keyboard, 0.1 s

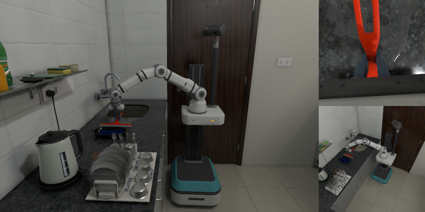R -328 531 1440, 0 98 21, 100 1 -6, 18. Base. Camera 1419, 0 29 96, 100 2 0

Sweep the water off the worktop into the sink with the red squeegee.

> f2 x9
